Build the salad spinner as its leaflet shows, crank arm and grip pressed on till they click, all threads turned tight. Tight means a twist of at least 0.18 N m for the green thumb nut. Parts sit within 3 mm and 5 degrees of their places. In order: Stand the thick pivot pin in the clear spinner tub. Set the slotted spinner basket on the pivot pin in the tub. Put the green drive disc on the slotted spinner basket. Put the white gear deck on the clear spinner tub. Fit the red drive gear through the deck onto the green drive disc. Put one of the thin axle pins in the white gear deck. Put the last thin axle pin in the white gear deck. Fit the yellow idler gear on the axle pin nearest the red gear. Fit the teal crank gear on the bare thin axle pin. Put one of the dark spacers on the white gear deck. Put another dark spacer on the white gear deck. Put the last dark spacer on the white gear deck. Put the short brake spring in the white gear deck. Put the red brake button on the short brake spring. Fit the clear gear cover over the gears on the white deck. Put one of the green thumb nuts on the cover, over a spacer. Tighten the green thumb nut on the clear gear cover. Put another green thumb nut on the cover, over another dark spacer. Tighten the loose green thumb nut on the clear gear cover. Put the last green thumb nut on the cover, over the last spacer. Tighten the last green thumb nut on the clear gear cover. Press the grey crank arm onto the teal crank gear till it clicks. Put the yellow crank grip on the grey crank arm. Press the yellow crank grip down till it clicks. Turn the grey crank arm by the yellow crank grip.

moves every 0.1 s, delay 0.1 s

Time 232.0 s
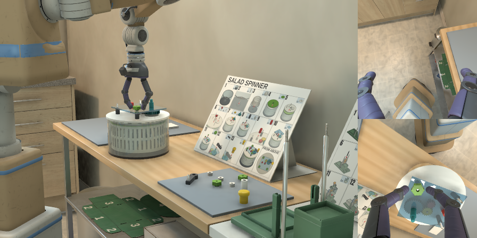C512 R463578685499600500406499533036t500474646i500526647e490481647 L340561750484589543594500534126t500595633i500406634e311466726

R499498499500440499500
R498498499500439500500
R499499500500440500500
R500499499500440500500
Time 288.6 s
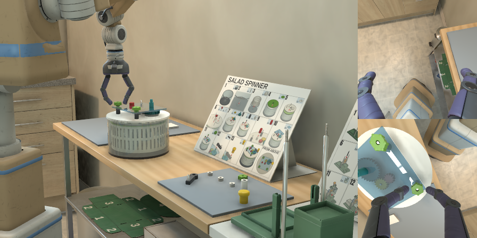C512 R444578707502600502402502478036t500474646i500526647e467476667 L340561750484589543594500534126t500595633i500406634e311465726

R500499498500443500500e503503499
R500498499500441500500e502501499
R500499499501442499500e501502500
R500499499501442499500e501503500
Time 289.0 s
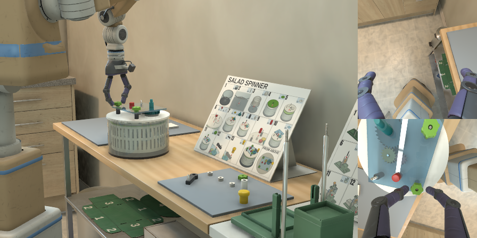C512 R444578707500600502451502413036t500474646i500526647e468477667 L340561750484589543594500534126t500595633i500406634e311465726

R499499498500443500500
R499498498500442500500e499502501
R500498499500441500500
R500499499500445499500e500504501
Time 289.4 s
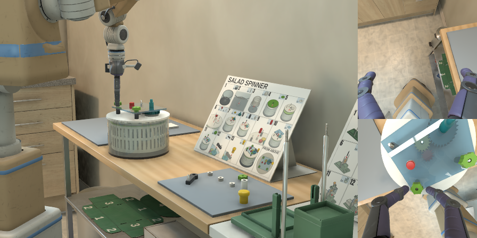C512 R444578707498600501532502405036t500474646i500526647e469476666 L340561750484589543594500534126t500595633i500406634e311465726

R500498499500466500500
R500499498500486500500
R500499499
hold
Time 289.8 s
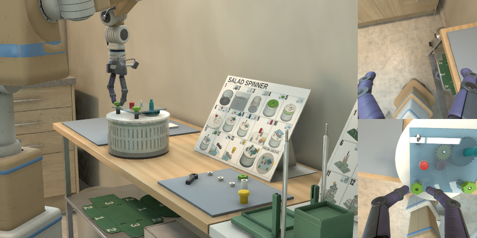C512 R444578707498600501559502419036t500474646i500526647e469477666 L340561750484589543594500534126t500595633i500406634e311465726

R499499499500500500500t500505500i500494500
R500499499500496500500
R500500499500493500500t500505500
R500500499t500505500i500494500
R499500499501504500500t500505500i500494500
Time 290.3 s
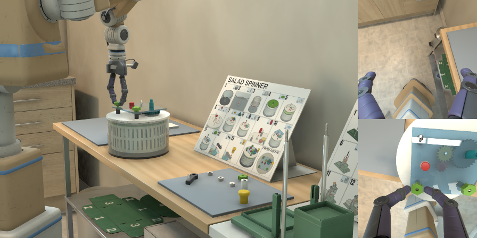C512 R444579707498600501564502423025t500479646i500521647e468477667 L340561750484589543594500534126t500595633i500406634e311465726

R499499499501525500500t500505500i500494500
R500499498500546500500t500503499i500495498
R500499498500556500500t500508496i500486494
R500499498500559500500t500514494i500479490
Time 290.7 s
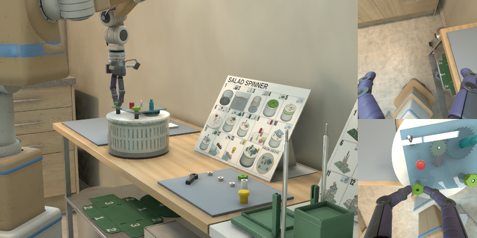C512 R444579707499600502525502403020t500481647i500518647e470481666 L340561750484589543594500534126t500595633i500406634e311465726

R499499499500558501500t500516493i500478490
R499499499500559501500
R499499499500558500500
R500498498500558500500e498506502
